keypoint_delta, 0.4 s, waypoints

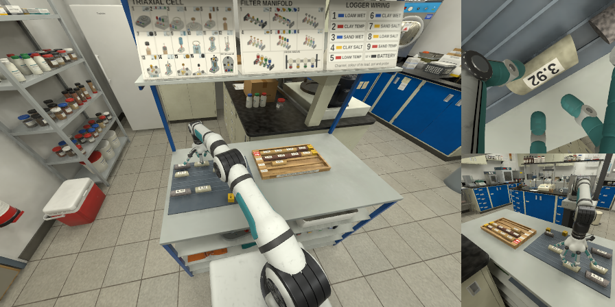R -190 724 735, 0 100 5, -18 -5 98, 53, tips 0 -35 146, 109 -35 133, 20 28 147, -20 28 146, -113 -37 129. Base. Camera 1663, 0 68 73, 100 0 0

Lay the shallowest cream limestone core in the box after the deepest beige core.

R490503500499501505500501496t500500500i504499496m500500500r500499500l500500500
